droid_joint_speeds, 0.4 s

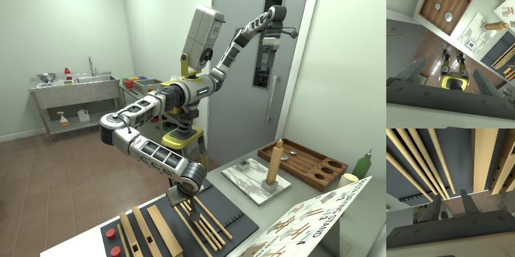R joints 77 81 -95 94 -77 96 -146, 296 -432 86, -43 18 -89, -38 -92 -1, 45. L joints 157 22 -126 78 -32 103 -137, 380 136 500, 0 0 -100, 0 -100 0, 110. Torso joints 479. Base. Camera 604 -780 602, -52 73 -44, 81 58 0

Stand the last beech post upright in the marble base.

[-0.15, -0.04, -0.05, -0.66, -0.01, 0.30, -0.71, 0.59, 0.00, 0.00, 0.00, 0.00, 0.00, 0.00, 0.00, 0.00, 0.000, 0.000, 0.000, 0.000]
